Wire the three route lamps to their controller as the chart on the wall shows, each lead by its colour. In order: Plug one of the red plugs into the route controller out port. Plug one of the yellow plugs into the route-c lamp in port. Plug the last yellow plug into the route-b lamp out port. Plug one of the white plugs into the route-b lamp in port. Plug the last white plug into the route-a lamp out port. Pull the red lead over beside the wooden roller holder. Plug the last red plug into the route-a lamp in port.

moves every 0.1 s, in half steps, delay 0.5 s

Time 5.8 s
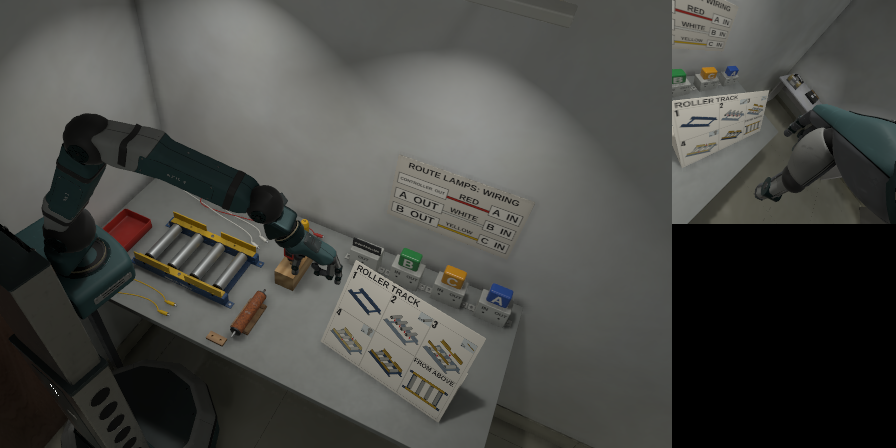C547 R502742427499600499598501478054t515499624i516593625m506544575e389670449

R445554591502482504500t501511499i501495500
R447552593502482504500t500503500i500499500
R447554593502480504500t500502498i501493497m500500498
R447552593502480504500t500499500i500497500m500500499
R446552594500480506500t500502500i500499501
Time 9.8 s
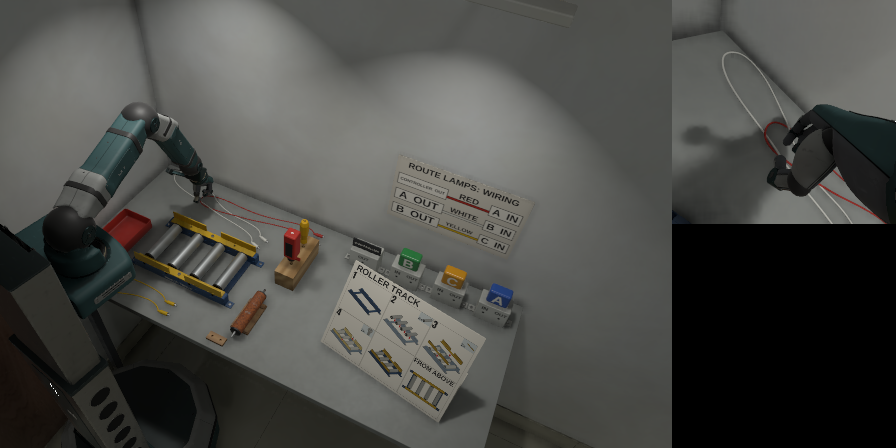C547 R398857594488597478537525589010t517529606i518565607m506543574e382724534

R500528511506498497500
R500530508
R500528506504500498500
R500522503
R500514500
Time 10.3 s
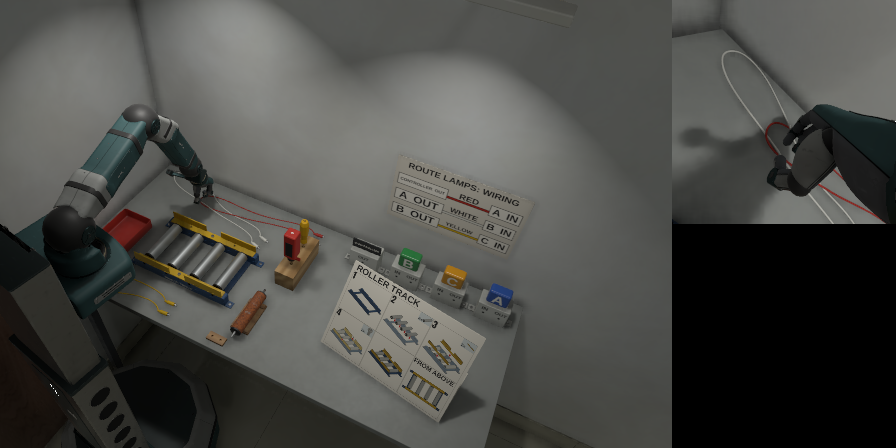C547 R398859595488597479537524590010t517529606i518565607m506543574e382726535

R500506500
hold
hold
R501500501
hold
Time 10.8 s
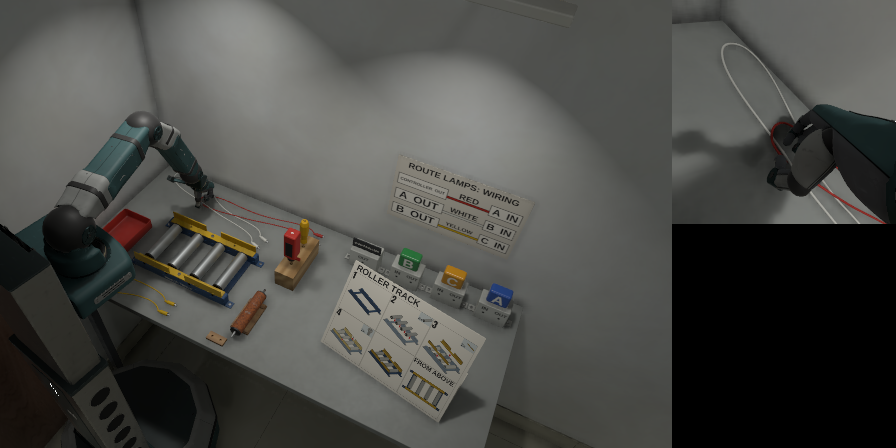C547 R398866597489598482537521591010t517529606i518565607m506543574e382733537

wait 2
R497502500
R493502505
R489500509500498500500
R482498513500496500500
R477500516500494500500
R471502522500494500500
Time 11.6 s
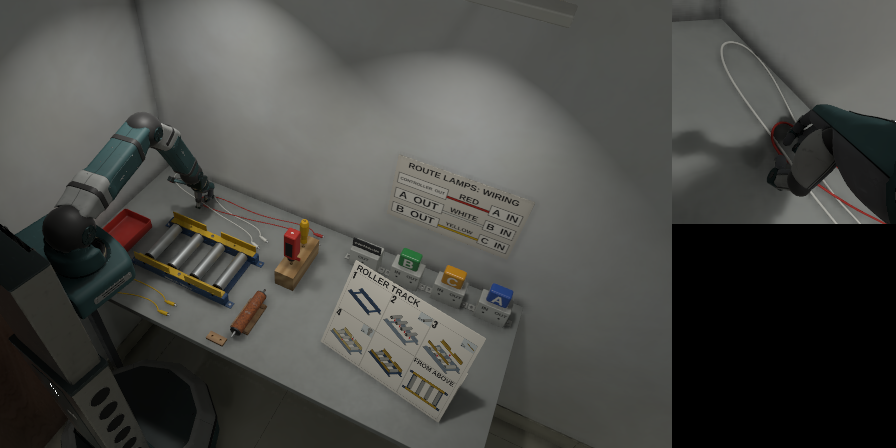C547 R398867597490598482537521591010t517529606i518565607m506543574e382734537

R468502525500494500500
R468500525500492500500
R468498525500492500500
R468500525500494500500
R467502524500494500500
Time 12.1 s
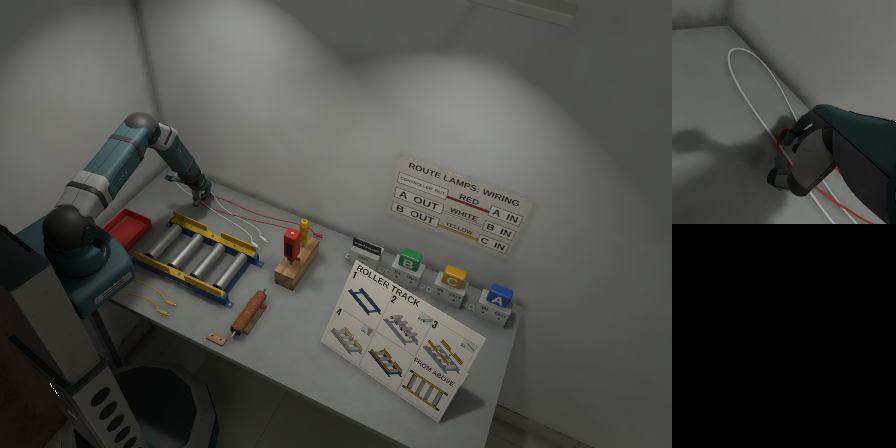C547 R394867600490598482534521592010t517529606i518565607m506543574e380734538

R466502525500494500500
R467502527500494500500
R468500525500494500500
R468500525500494500500
R467500524500492500500
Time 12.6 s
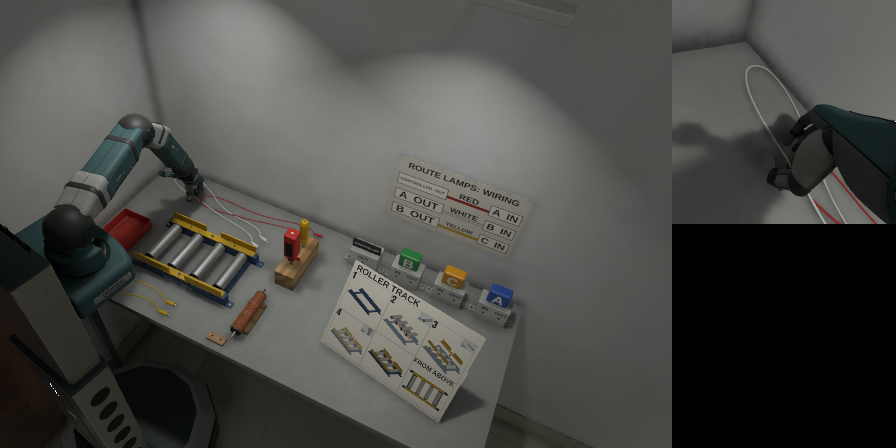C547 R386867606491598481528521594010t517529606i518565607m506543574e375737539

R466500525501492499500
R468500525500494500500
R470500524501496501500
R472502521501496501500
R477502516500496500500
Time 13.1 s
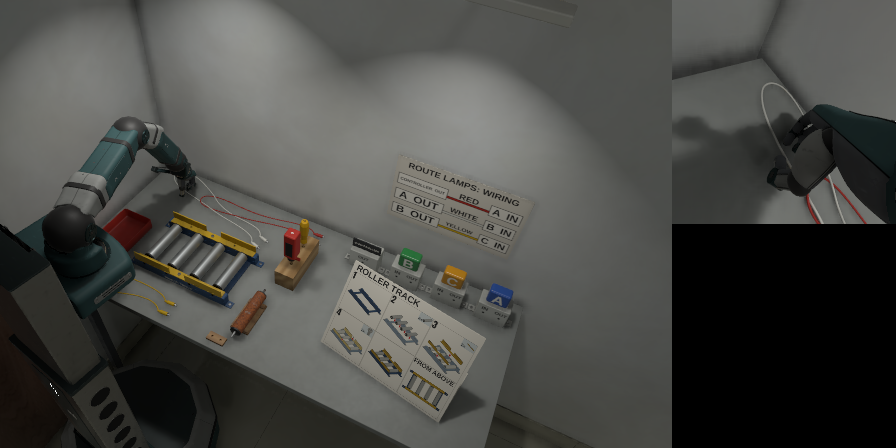C547 R378867613492598480523522595010t517529606i518565607m506543574e370741541

R483502512500496500500
R490500507
hold
hold
hold
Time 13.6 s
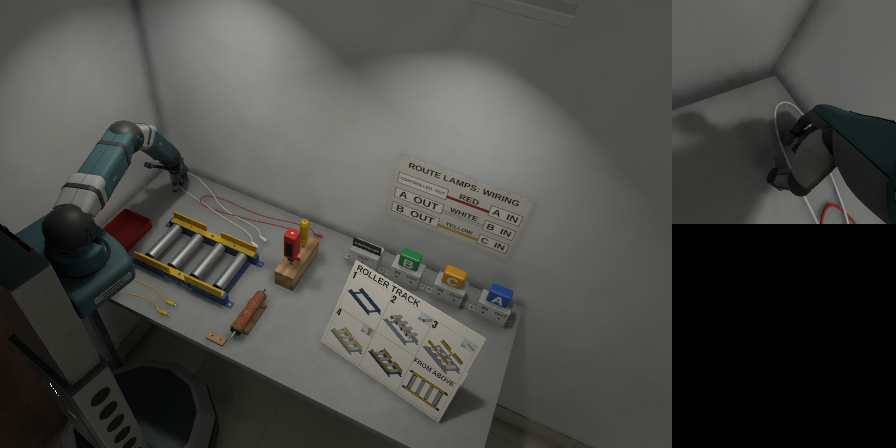C547 R370868619493598480518521596010t517529606i518565607m506543574e365746542

R507488495
R514476488500502500500
R530472476500506500500
R544476464500510500500
R558482455500512500500
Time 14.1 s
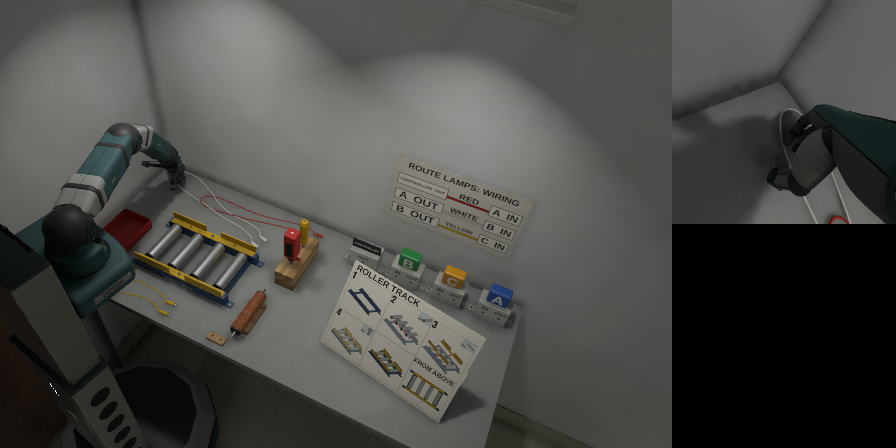C547 R368868621494598480516521596010t517529606i518565607m506543574e364747542

R563490450500512500500
R566496447500512500500
R567500448500514500500
R566506449499514501500
R563514452497514500500
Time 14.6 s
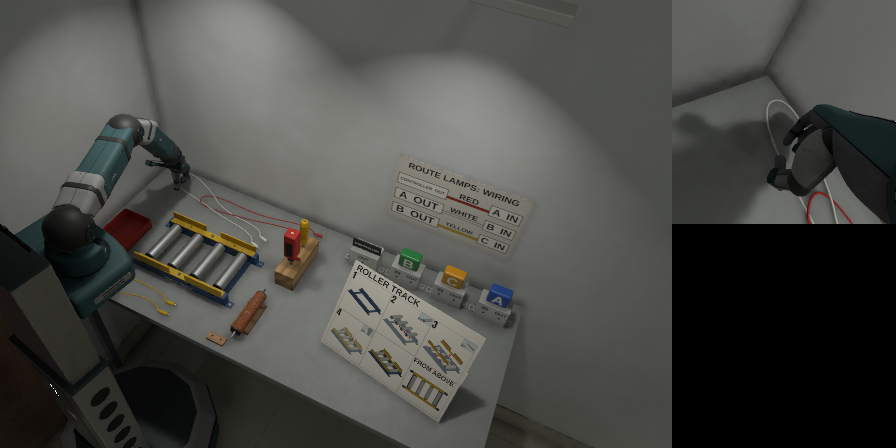C547 R375863615492598481521521596010t517529606i518565607m506543574e367739541

R549524461500510500500
R534532472500506500500
R519532485500504500500
R510524495
R504514498
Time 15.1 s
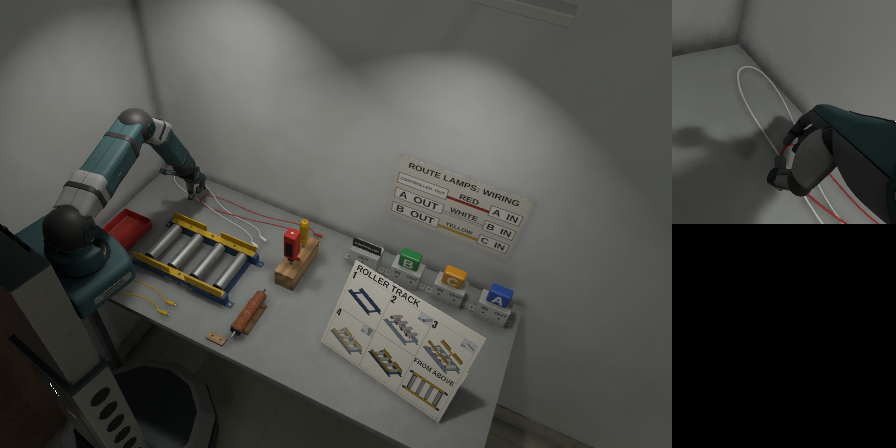C547 R391863602490598482533521592010t517529606i518565607m506543574e377731538

R503504500
hold
Ri499501501
hold
R494502503i499502502
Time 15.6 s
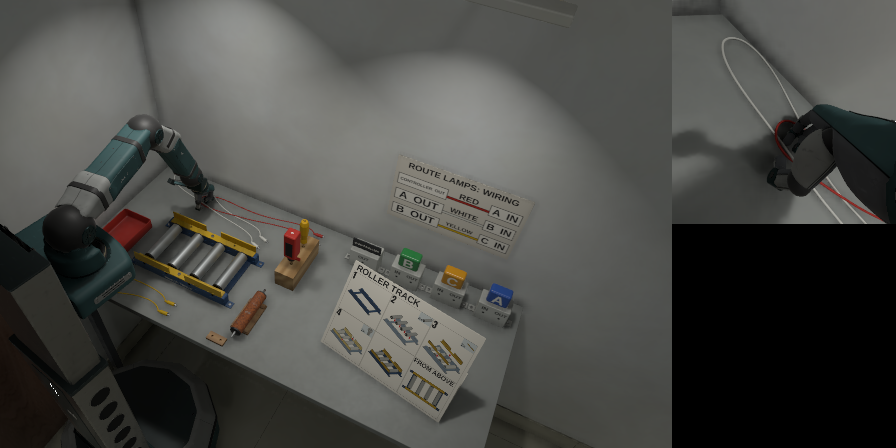C547 R398869597489598482537521591010t517529606i518564607m506543574e382736537

R489502509500498500500
R481502515500494500500
R474502519497494500500
R468502522497494500500i499502501
R467502524499492501500
R466504525500492500500
R464504527500492500500
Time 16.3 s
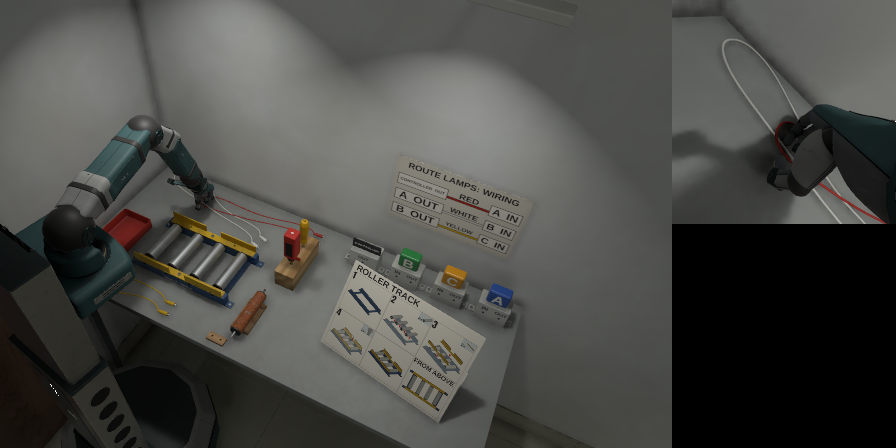C547 R397869598490598483537520591010t517529606i518564607m506543574e381736537

R464502524500492500500
R464502524500492500500i499503502
R463502525499492501500
R464502527499492501500
R464504527500492500500
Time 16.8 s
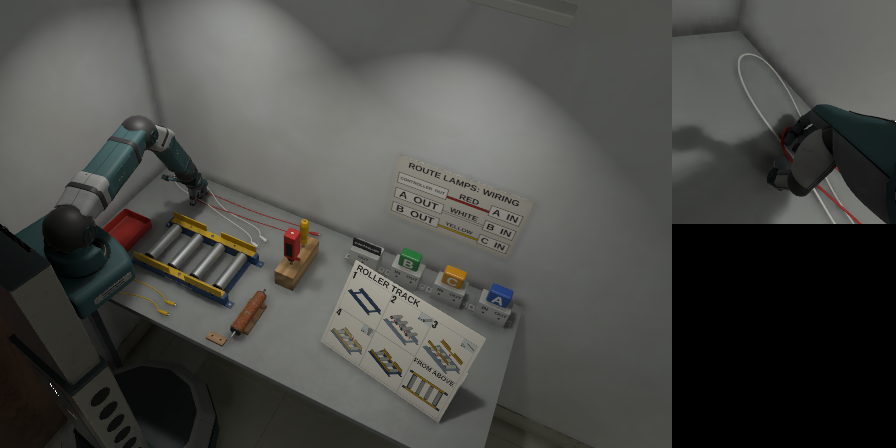C547 R390869604491598482531520593010t517529606i518565607m506543574e377738539

R466504525500494500500
R464504524499494501500
R463504525497492500500
R464504524500492500500
R466504525500494500500
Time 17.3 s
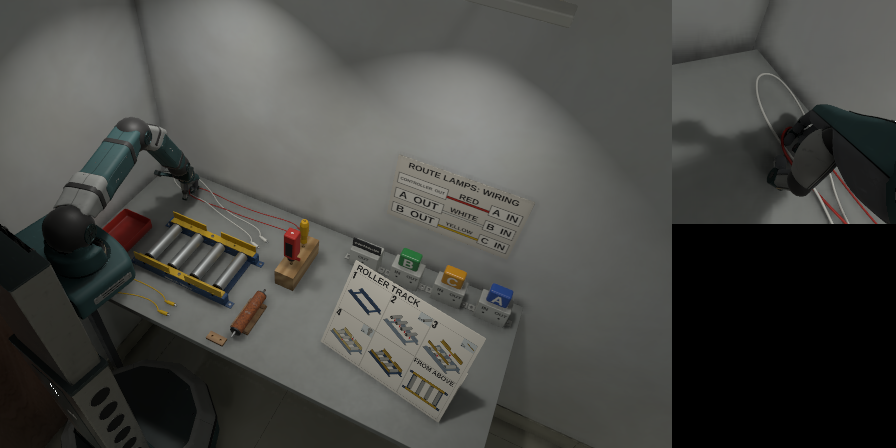C547 R381869610492598481525520595010t517529606i517565608m506543574e371741540

R470504521500494500500
R477502516
R483498509
R493494502
R501486496i500501500
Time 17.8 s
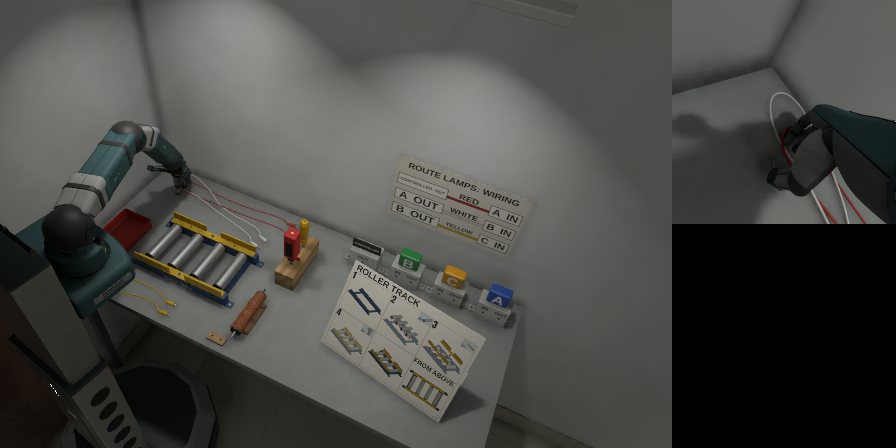C547 R372869618493598481519520596010t517529606i517565608m506543574e366746542

R507478493
R508470494i500498499
R507470495
R504474498499502501500
R501482499
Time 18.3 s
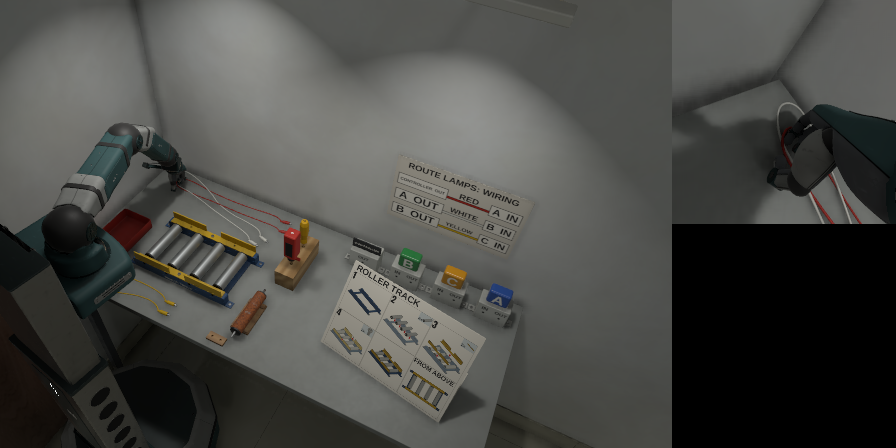C547 R368869620493598481517520597011t517529606i517567609m506543574e364747542

hold
hold
hold
R492484488501498499500
R483468474504496498500
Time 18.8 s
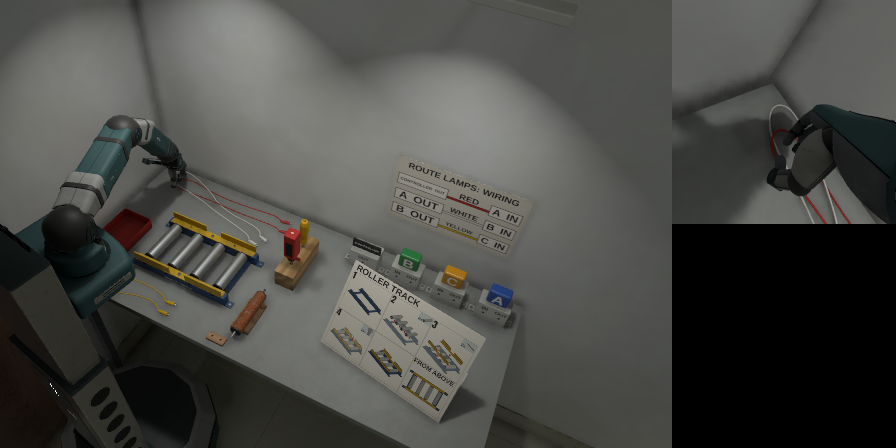C547 R370862619493598481517520596011t517529606i517566608m506543574e365740541

R474448460507494498500
R467438450510494498500
R462428443510492498500
R459424438510492498500
R458422436510492498500
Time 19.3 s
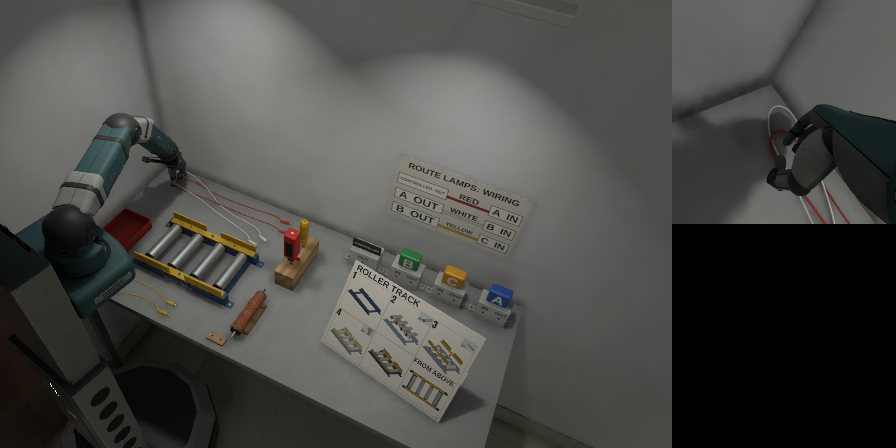C547 R369860618493598481517520596011t517529606i517565608m506543574e365737541

R458422436510490498500
R458422436510490498500
R457422435510490498500
R455422437510490498500
R457422438510490498500
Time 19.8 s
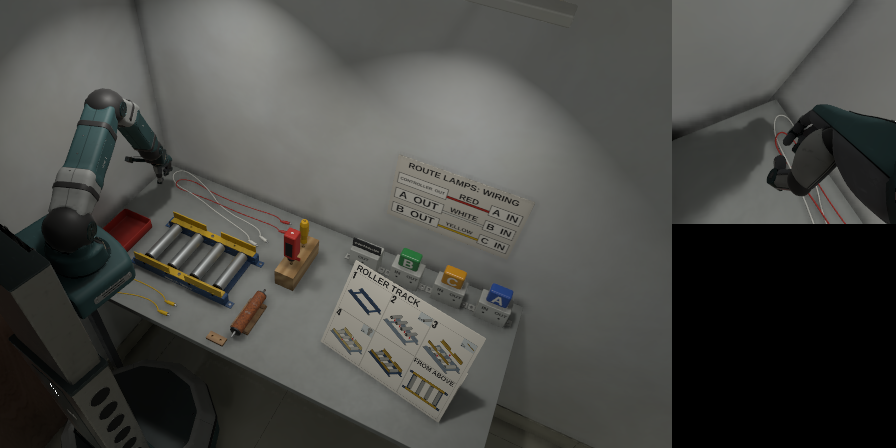C547 R361843605496599489511511599011t517529606i517565608m506543574e360713535

R457422438511488500500
R457424438511488500500
R460430441508490500500
R464438448507490501500
R470452461506492500500
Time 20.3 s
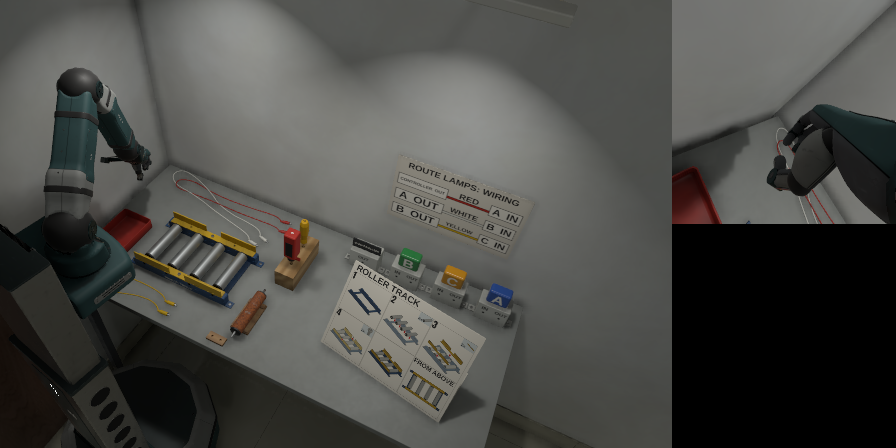C547 R351823589498600500502500600011t517529606i517565608m506543574e355691521

R479466475503494500500
R488482486
R494494495500498500500
hold
hold
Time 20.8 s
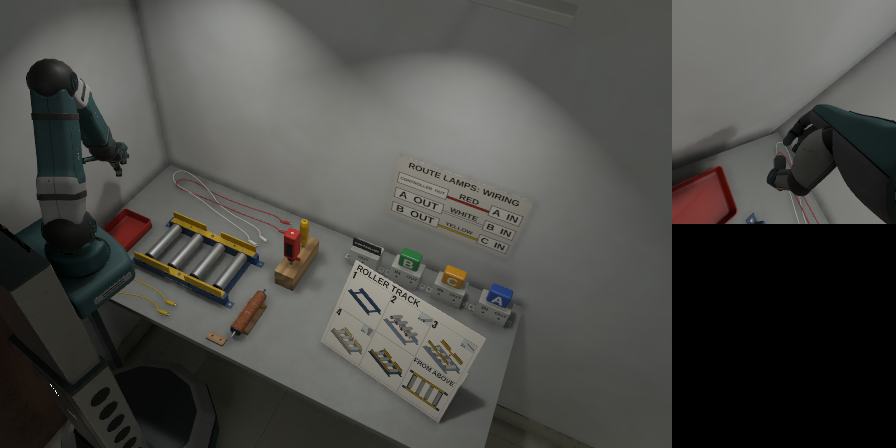C547 R341804574498599510492490599011t517529606i517565608m506543574e351675502

hold
B500500496
B500500489
B500500479
R503500500 B501500471
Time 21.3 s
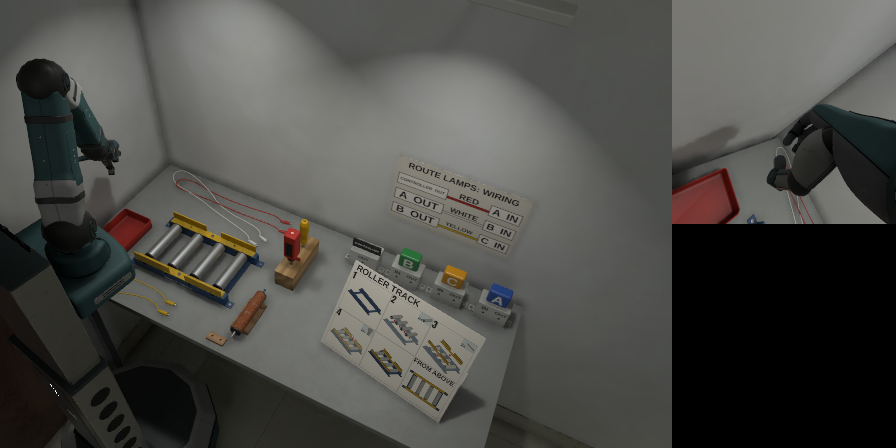C547 R338799570498599512489488599011t517529606i517565608m506543574e350672496

B501500463
B501500456
B500500448
B500500442
R503500499 B501500436
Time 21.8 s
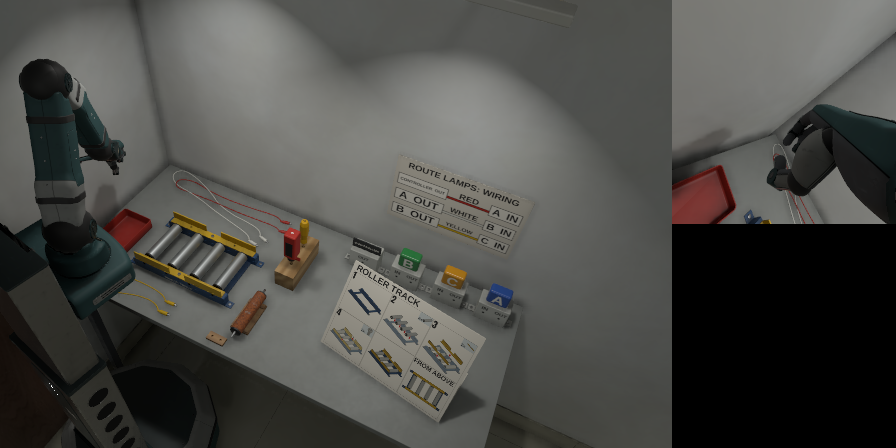C547 R343799570499599512493488599011t517529606i517565608m506543574e352672496

B501500430
B501500426
B501500422
B502500418
B501500417
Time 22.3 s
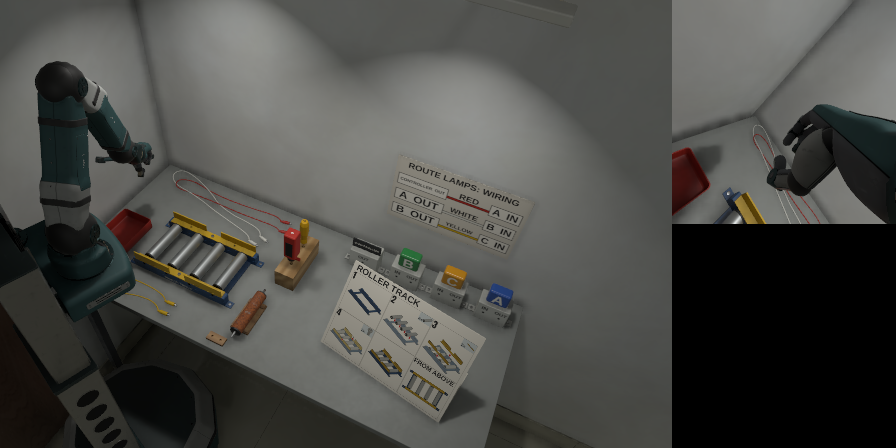C547 R366799569501599512511488599011t517529606i517565608m506543574e360672494

R502500501500502500500 B501500415
B501500414
R500500498500500500500 B502500414
B501500416
B501500417
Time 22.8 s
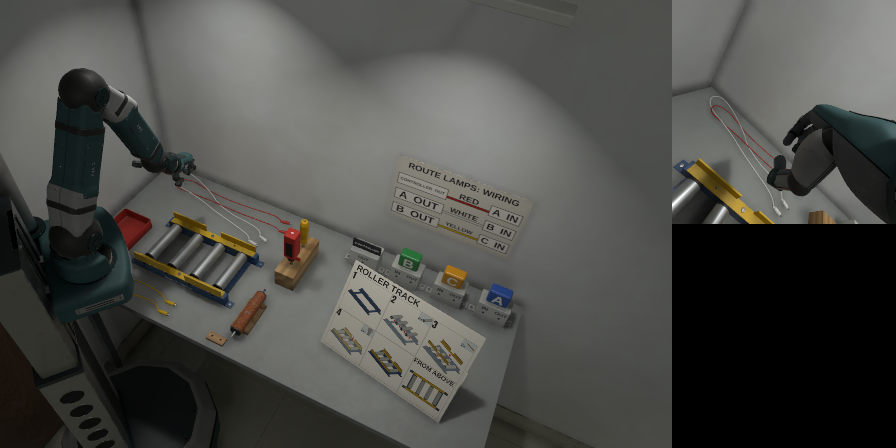C547 R401799559504599511539488591011t517529606i517565608m506543574e374672489

B501500420
B501500425
B501500429
B501500433
R500498500 B501500439
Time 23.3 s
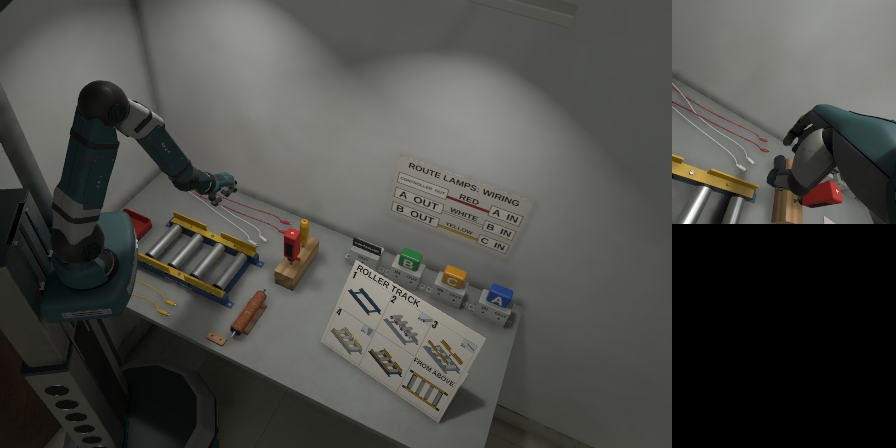C547 R434799537507599509565489575011t517529606i517565608m506543574e387672479

B501500446
B501500454
R498500501 B501500461
B500500469
B500500477
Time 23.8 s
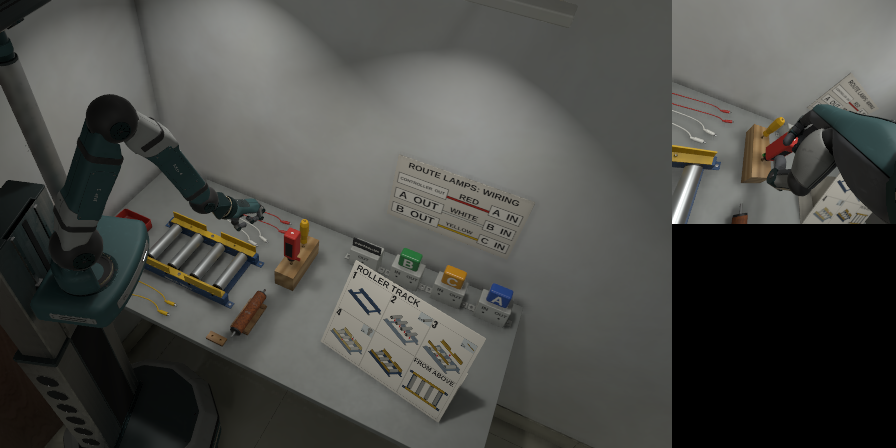C547 R455799511509599507583489555011t517529606i517565608m506543574e395672467

B500500485
R500500500 B501500492
B508500494
B520500489
R504502500 B528500484
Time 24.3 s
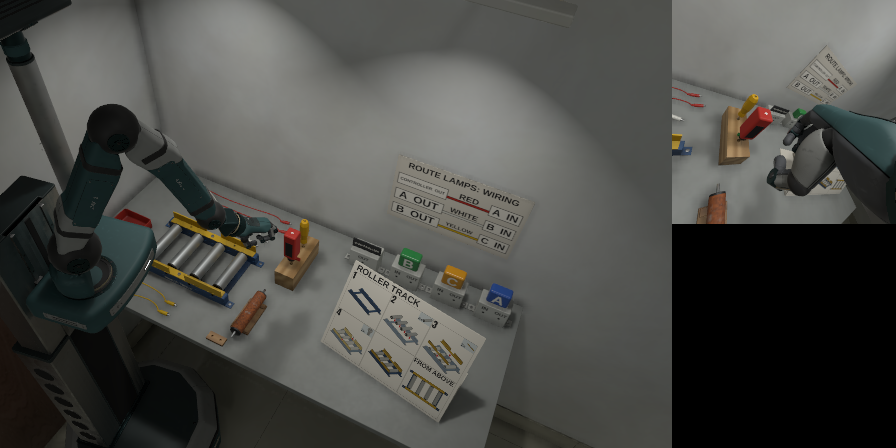C547 R464799494510599506590489542011t517529606i517565608m506543574e398672459

B524500485
hold
hold
B500500501
B502500500
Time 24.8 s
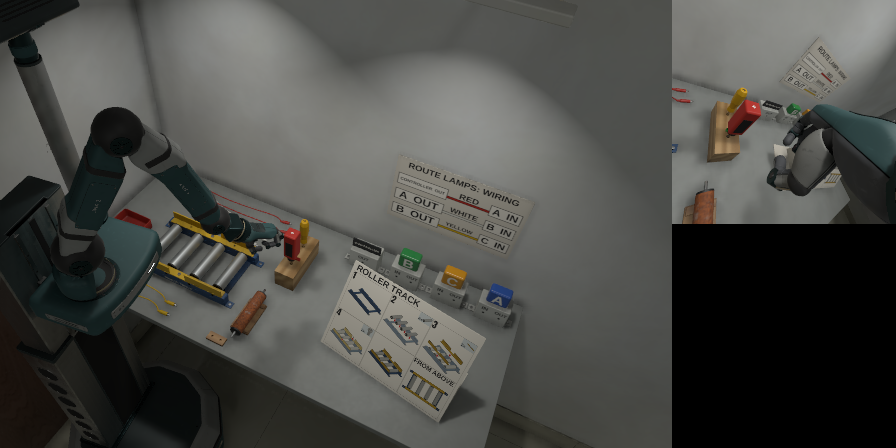C547 R470799488511599505591488539011t517529606i517565608m506543574e402672456

B504500499
B505500498
B505500497
B506500496
B507500495
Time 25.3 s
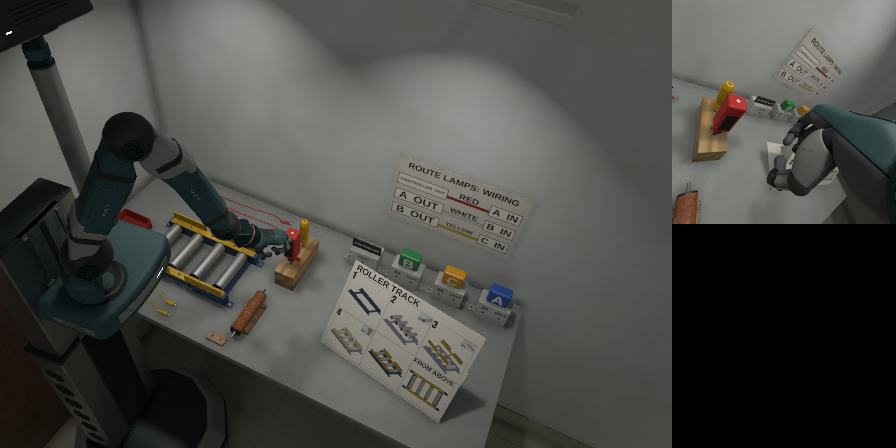C547 R476799485511599505592488537011t517529606i517565608m506543574e408672452

B508500495
B508500495
B509500494
B510500494
B510500494
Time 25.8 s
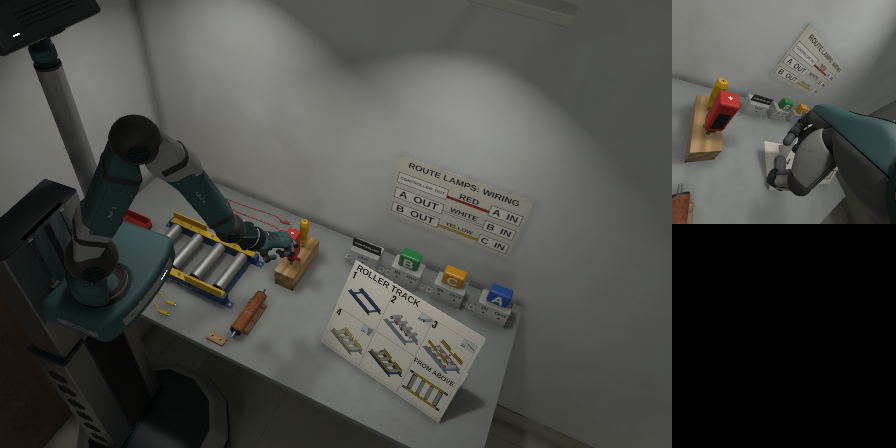C547 R479799482511599505593488536011t517529606i517565608m506543574e410672451

B510500494
B511500493
B511500493
B511500493
B511500494
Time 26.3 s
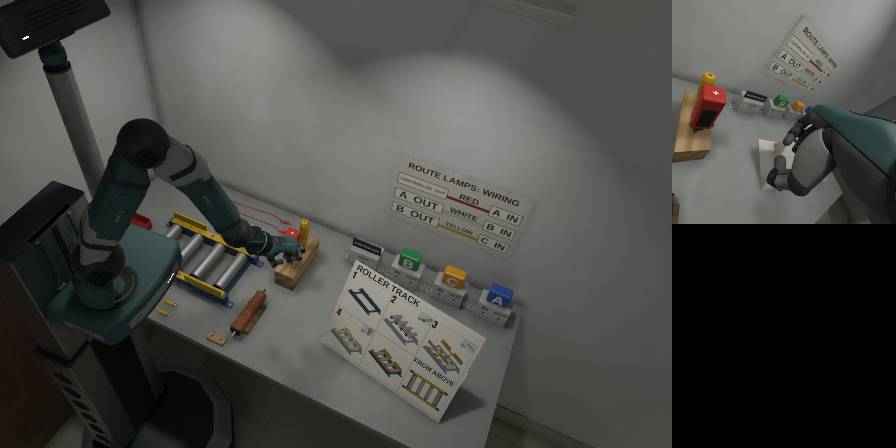C547 R484799478511599505593488534011t517529606i517565608m506543574e415672448

B511500494
B511500493
B511500493
B511500494
B510500494
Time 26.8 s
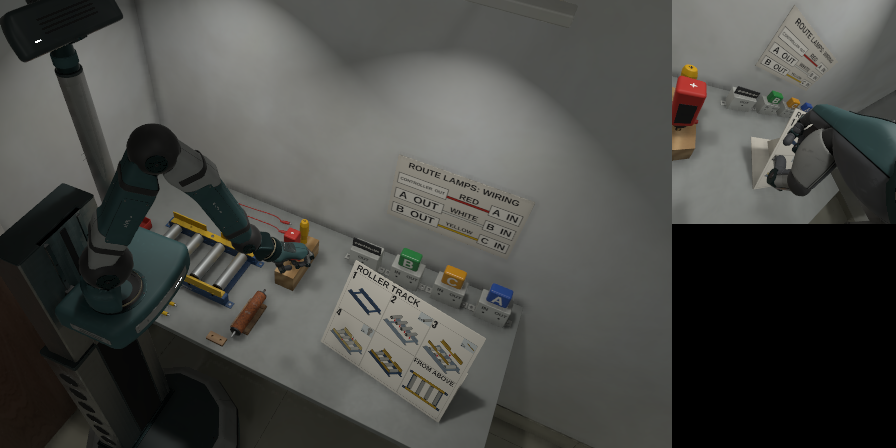C547 R491799473511599504594488532011t517529606i517565608m506543574e420672445

B509500494
B509500494
B509500495
B508500496
B507500496
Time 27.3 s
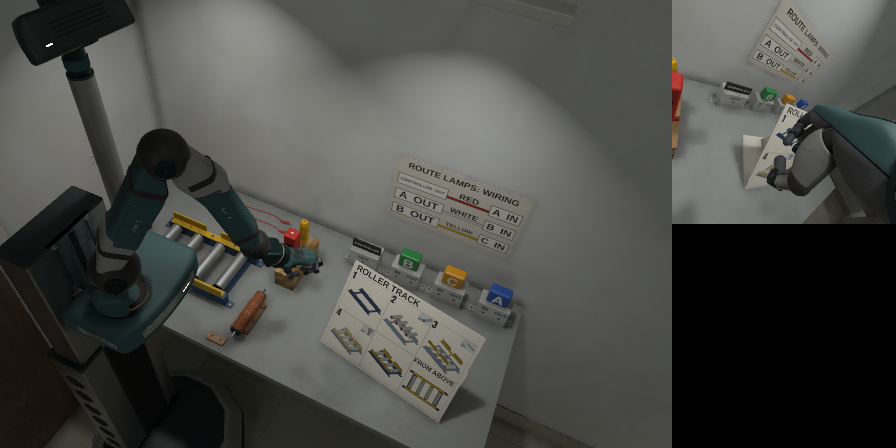C547 R497799468511599504595488530011t517529606i517565608m506543574e426672442

B507500496
B506500496
B505500497
B504500498
hold
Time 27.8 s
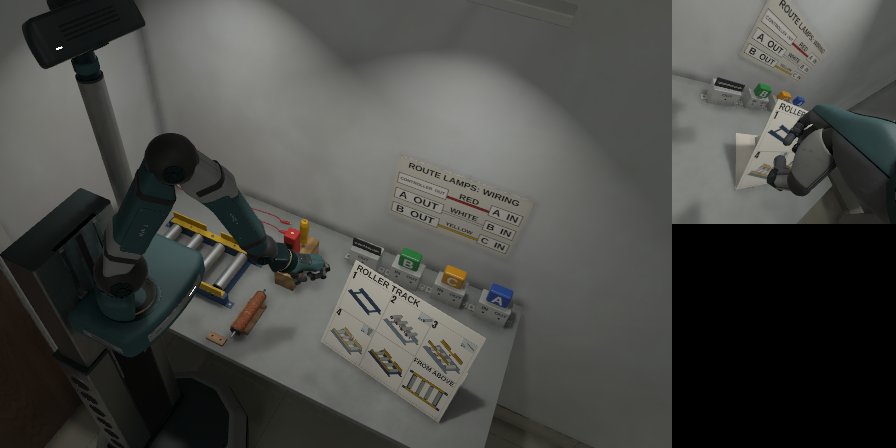C547 R501799464511599504595489528011t517529606i517565608m506543574e430672439

B502500499
hold
hold
hold
hold
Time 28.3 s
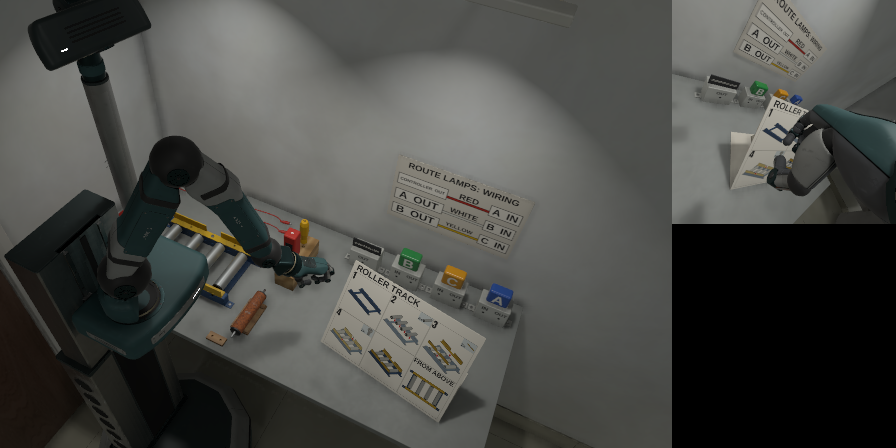C547 R504799461511599504596488527011t517529606i517565608m506543574e433672437

hold
hold
hold
hold
hold
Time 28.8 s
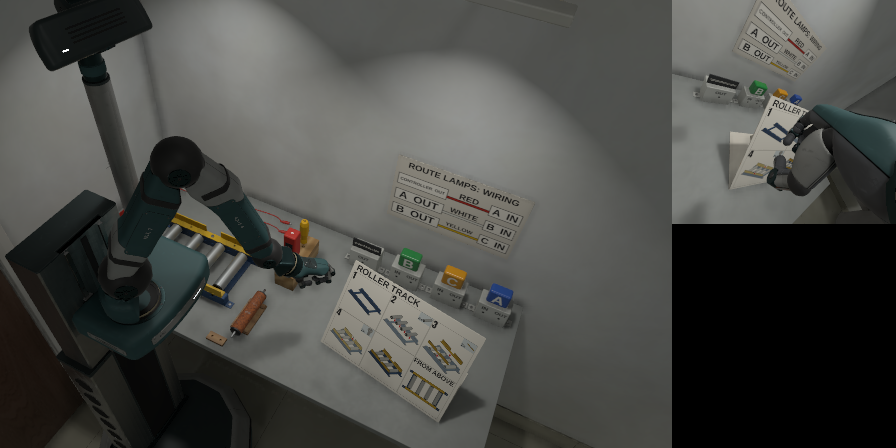C547 R505799461511599504596488527011t517529606i517565608m506543574e433672437

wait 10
E502500
E516501
E542501
E575502
E607503
E632504
E650505
E658505
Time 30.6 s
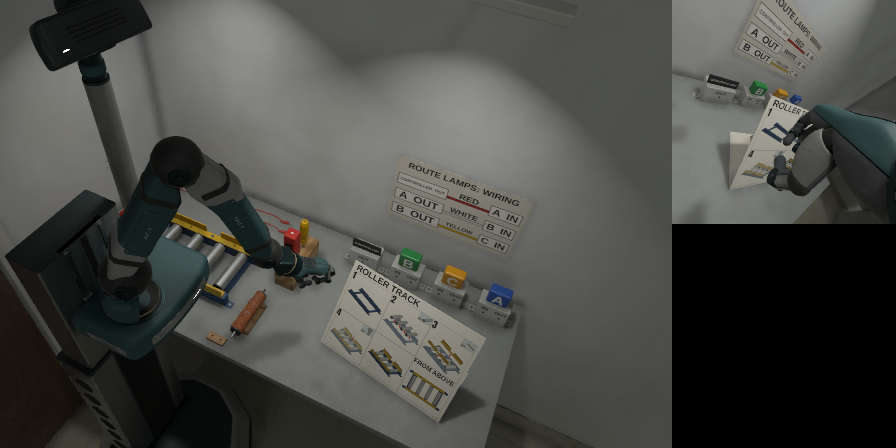C547 R505799461511599504596488527011t517529606i517565608m506543574e433672437

E657505
E645505
E623504
E594503
E559502
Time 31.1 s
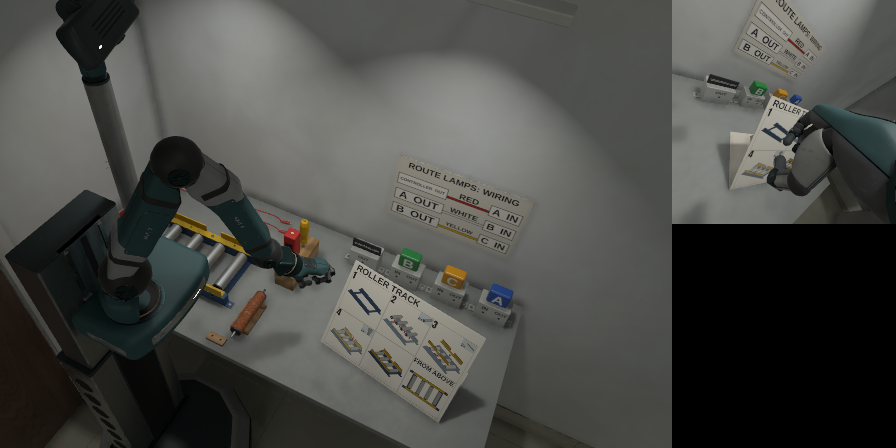C547 R505799461511599504596488527011t517529606i517565608m506543574e433672437

hold
hold
hold
hold
hold
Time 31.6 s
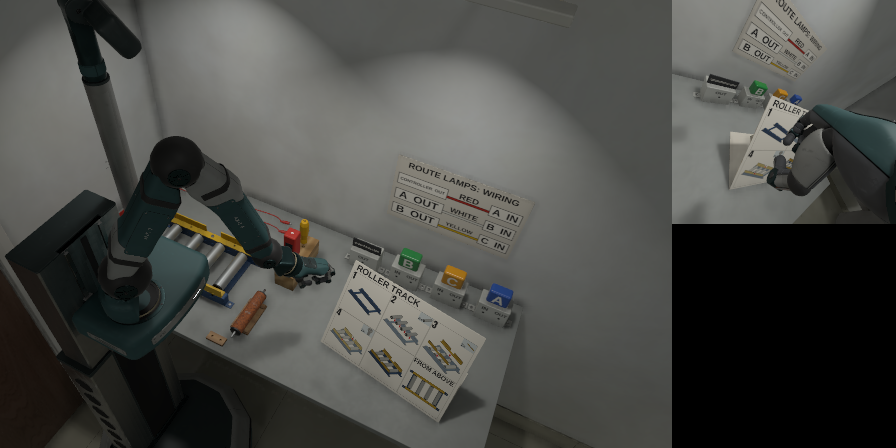C547 R505799461511599504596488527011t517529606i517565608m506543574e433672437

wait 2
B501500505
B503500515
B506500528
B509500540
R500500503 B511500551
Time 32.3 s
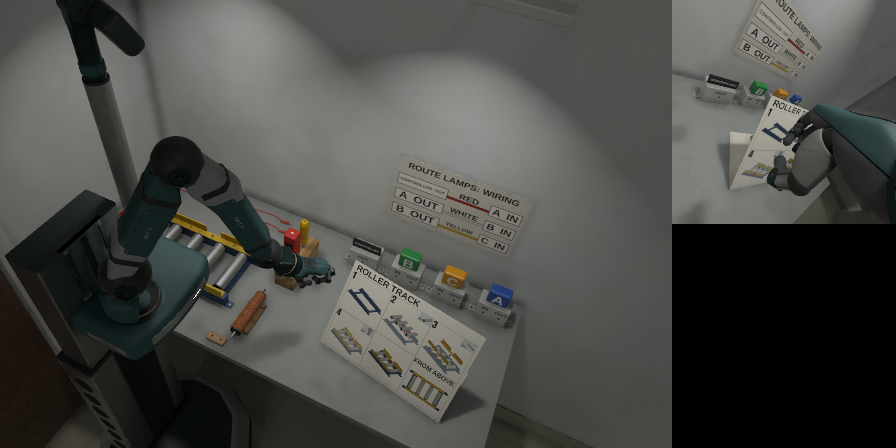C547 R505799461511599504596488527011t517529606i517565608m506543574e433672437

B513501561
R498500501500500500500 B515501569
B516501574
B517501577
B517501579
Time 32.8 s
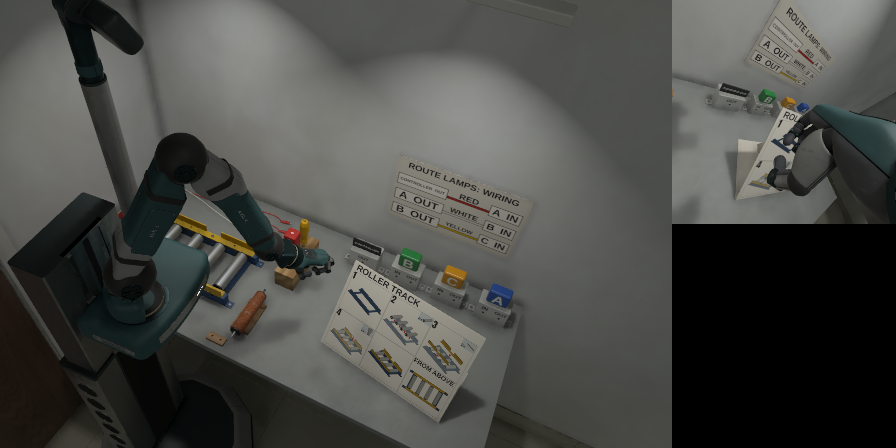C547 R504799471511599505593488535011t517529606i517565608m506543574e435672439

B517501579
B517501577
B516501573
B514501566
B512501556
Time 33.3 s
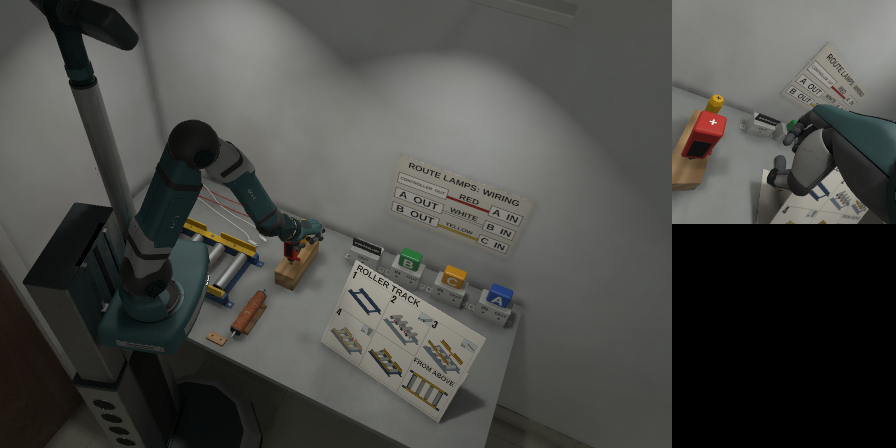C547 R497799499509599507580488558011t517529606i517565608m506543574e439672450

B510501546
B508501535
R502500500 B505500523
hold
R500500498
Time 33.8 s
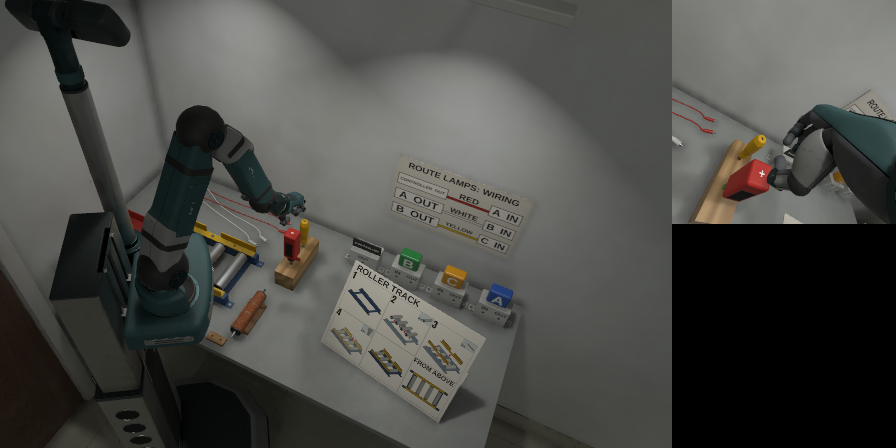C547 R484799524506599509562489577011t517529606i517565608m506543574e440672462

hold
hold
hold
hold
E493500
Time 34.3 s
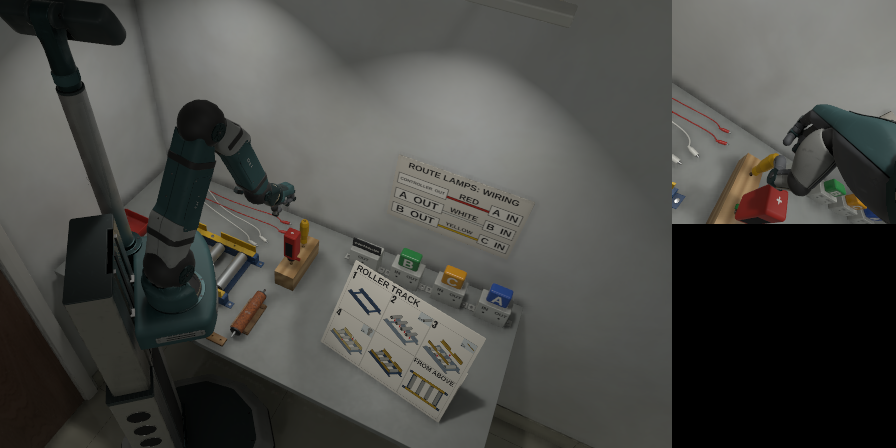C547 R478799532506599510555489583011t517529606i517565608m506543574e440672467

E471500
E439500
E405500
E381500
E371500
E379500
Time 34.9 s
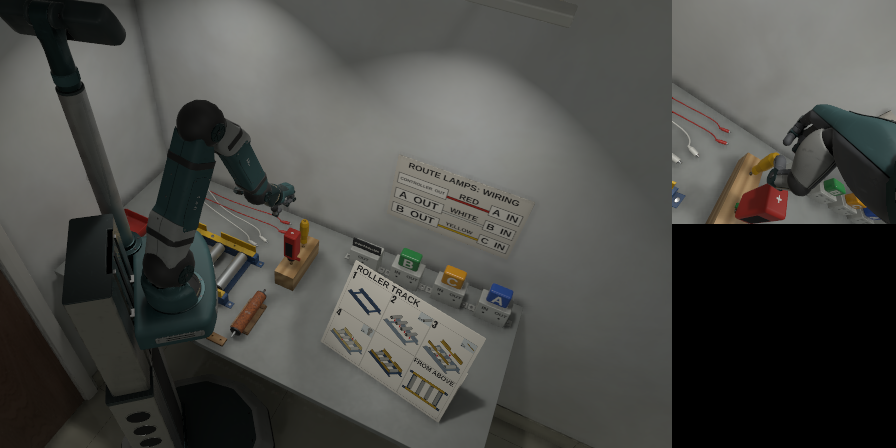C547 R478799532506599510555488583011t517529606i517565608m506543574e440672467

E404500
E440500
hold
hold
hold
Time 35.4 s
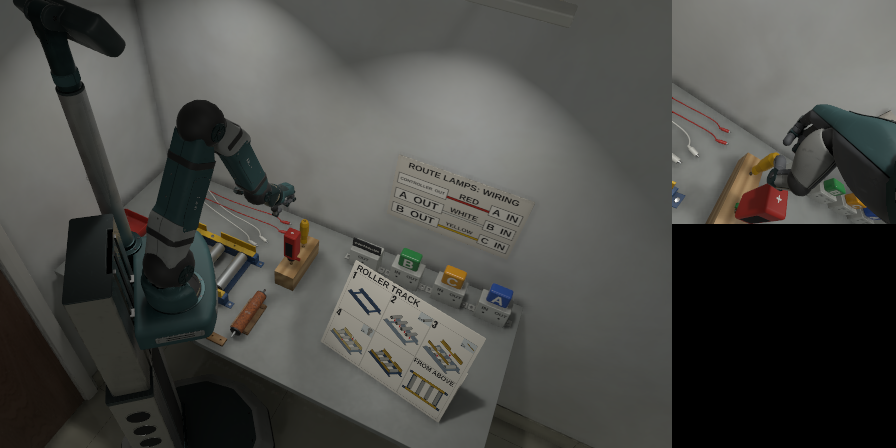C547 R478799532506599510555488583011t517529606i517565608m506543574e440672467

hold
hold
hold
R501516508498498499500
R502534521496494499500
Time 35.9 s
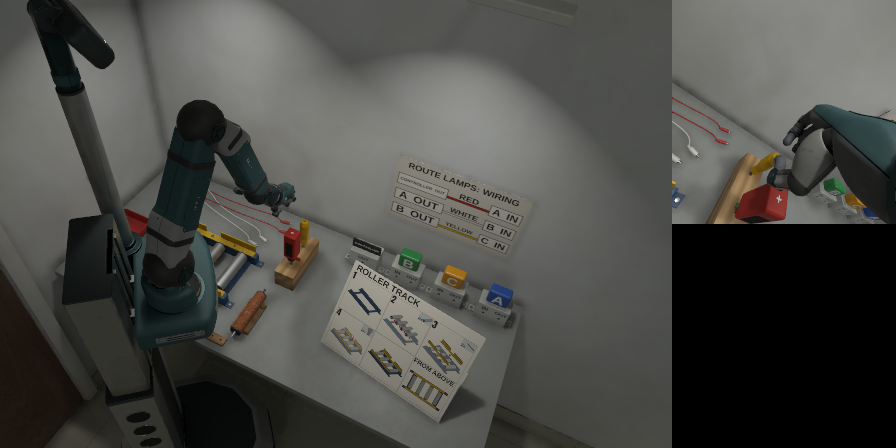C547 R478799532506599510555488583011t517529606i517565608m506543574e440672467

R504554535496492499500
R505568544494490498500
R505580551494488498500
R505584554494488498500
R504586555494488498500
R504588555495488496500
